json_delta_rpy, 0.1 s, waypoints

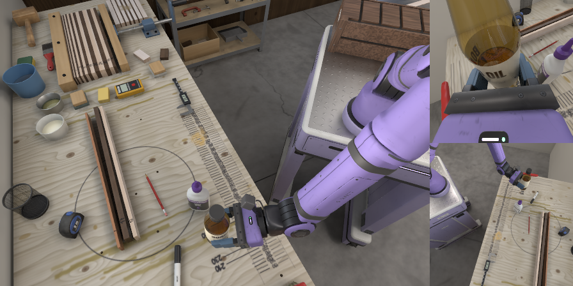R 796 -436 175, 42 -88 -23, -90 -44 0, 55. Camera 961 -369 807, -52 -21 -83, -35 93 -1

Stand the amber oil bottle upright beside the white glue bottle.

{"arm": {"position": {"x": 2.7, "y": 4.2, "z": -30.4}, "rotation": {"roll": 0.1, "pitch": 0.1, "yaw": 1.0}, "grip": 0.55}}
